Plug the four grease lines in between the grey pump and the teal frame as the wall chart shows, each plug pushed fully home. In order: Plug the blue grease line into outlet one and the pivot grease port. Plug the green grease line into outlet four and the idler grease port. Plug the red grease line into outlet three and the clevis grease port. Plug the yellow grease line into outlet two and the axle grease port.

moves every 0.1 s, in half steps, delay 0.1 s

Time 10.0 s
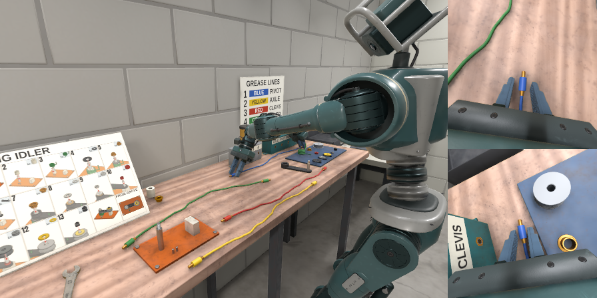C517 R620611619541584537558507419021e656551554 L509612513457584467439500579032e537546459

R501504503500500500479 L499502502500500500468
hold
R501504503
hold
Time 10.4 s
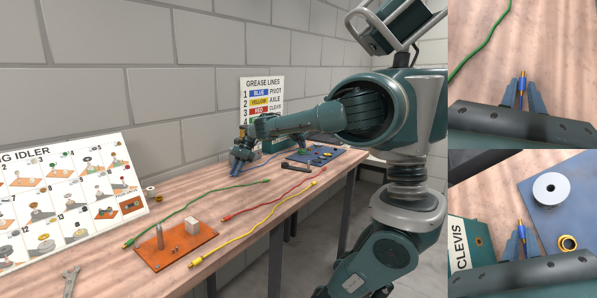C517 R621611619541584536558507419013e656551554 L509612513457584467439500580017e537546459

hold
hold
R501502503 L500500500
R501496503 L502494501
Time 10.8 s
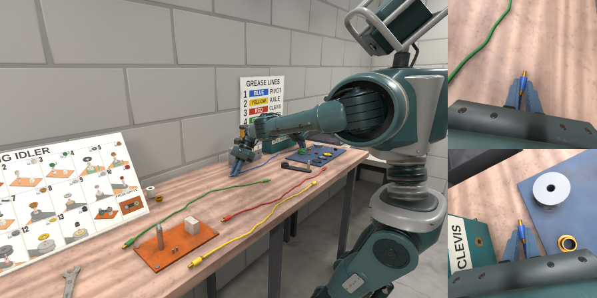C517 R621611619541584536558507419012e656551554 L509612513457584467439500580012e537546459

R499486502500496500500 L502482501500502500500
R498466499500488500500 L501464503500510500500
R497448496500478500500 L503448504500518500500
R497438496500470500500 L503438504500526500500
